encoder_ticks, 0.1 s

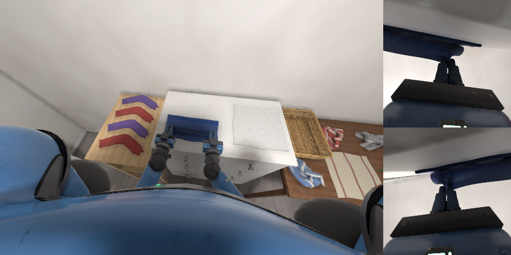R joints -47 -22 124 -62 -52 63, 443 -57 443, 97 1 -24, -1 100 0, 8. L joints -13 -34 131 -34 -25 35, 439 184 443, 97 1 -24, -1 100 0, 8. Torso joints 716. Base. Head 9 59. Camera 97 10 1063, 50 8 -86, 15 -99 0
1515,1792,3462,1343,1451,2761,8,1895,1659,3537,1657,1766,2451,8,716,0,0,2048,2145,2724

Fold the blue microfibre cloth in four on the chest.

1511,1789,3464,1340,1448,2765,44,1885,1653,3537,1622,1762,2487,44,716,0,0,2048,2145,2724
